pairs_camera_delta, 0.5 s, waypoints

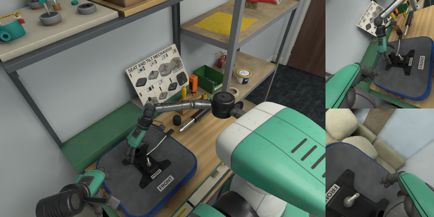R -109 211 1013, 10 72 69, -72 53 -45, 96, tips 15 -11 123, 23 105 124, 6 106 125, -10 40 73, -21 37 70. L -176 260 629, 7 71 70, -2 70 -71, 96, tips 15 12 123, 21 -106 124, 4 -106 125, -13 -107 122, -28 -104 102. Base. Camera 1027, -8 -72 -69

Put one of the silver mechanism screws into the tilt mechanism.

R: position x=+1 y=-13 z=-11 grip=-20 thumb thumb_x=+0 thumb_y=+15 thumb_z=+1 index index_x=+0 index_y=-15 index_z=+1 middle middle_x=+0 middle_y=-12 middle_z=+0 ring ring_x=+0 ring_y=-1 ring_z=-7 little little_x=+0 little_y=+2 little_z=-11 | L: position x=+0 y=+0 z=+0 | base forward=+0 left=+0 turn_left=+0.0
